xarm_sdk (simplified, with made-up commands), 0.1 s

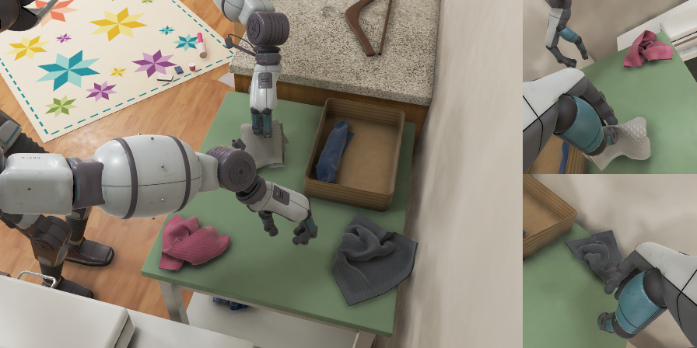R 901 -210 120, 0 0 -100, 100 9 0, 34, tips 21 31 153, 30 85 154, 6 85 154. L 770 91 136, -1 1 -100, -27 96 2, 3, tips 21 -48 152, 29 -70 153, 6 -73 153. Camera 1004 -855 1079, -16 63 -76, 97 23 -1
right.set_servo_cartesian([900.7, -209.8, 120.5, -179.8, -0.2, 95.0])
right.set_gripper_position(240)
right.move_thumb(21.3, 30.7, 153.0)
right.move_index(29.9, 84.7, 154.3)
right.move_middle(5.8, 84.9, 154.3)
left.set_servo_cartesian([770.2, 91.2, 135.9, 179.1, -0.5, -164.6])
left.set_gripper_position(21)
left.move_thumb(21.2, -47.9, 151.6)
left.move_index(29.5, -70.0, 153.4)
left.move_middle(5.6, -72.7, 153.4)

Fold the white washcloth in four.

right.set_servo_cartesian([900.7, -210.0, 120.5, -179.7, -0.1, 94.9])
right.set_gripper_position(241)
right.move_thumb(21.4, 30.3, 153.1)
right.move_index(29.9, 84.5, 154.5)
right.move_middle(5.8, 85.0, 154.1)
left.set_servo_cartesian([774.8, 92.0, 137.9, 179.3, -0.1, -156.6])
left.set_gripper_position(0)
left.move_thumb(23.9, -68.3, 143.5)
left.move_index(29.0, -57.1, 148.1)
left.move_middle(6.6, -65.7, 150.4)
